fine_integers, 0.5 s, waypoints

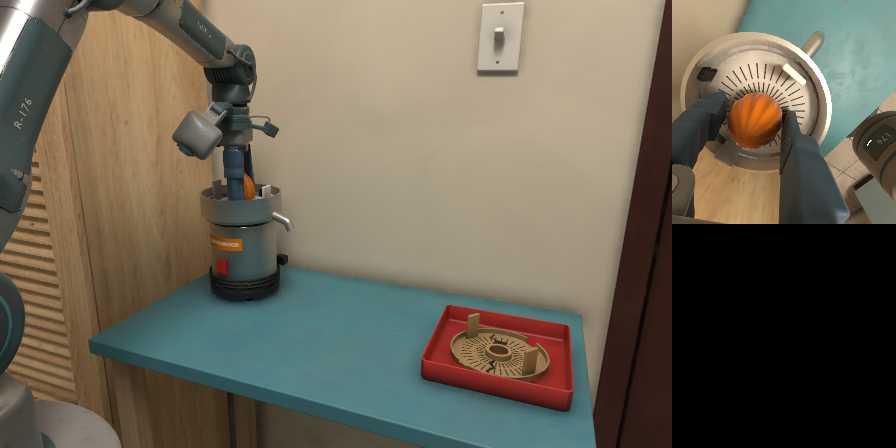R 630 -14 212, 1 0 -100, -98 -19 -1, 67. Camera -249 -461 439, 92 26 -28, 27 -96 0
63015,-1353,21210,-24152,19968,-79,6670

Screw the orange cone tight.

65090,-3780,21218,-30949,5361,-150,6669
